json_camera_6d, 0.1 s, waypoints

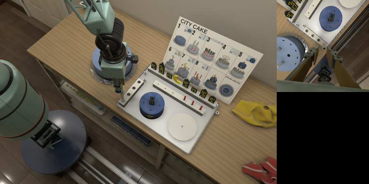R -82 -29 998, 2 45 89, -10 89 -45, 34. Base. Camera 1044, -3 -47 -88
{"arm": {"position": [-0.082, -0.029, 0.998], "rotation": [0.994, 0.082, -0.067, -0.103, 0.888, -0.449], "gripper": 0.034}, "base": [0.000, 0.000, 0.000]}

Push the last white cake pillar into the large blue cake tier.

{"arm": {"position": [-0.082, -0.020, 1.003], "rotation": [0.994, 0.079, -0.073, -0.104, 0.878, -0.467], "gripper": 0.034}, "base": [0.000, 0.000, 0.000]}
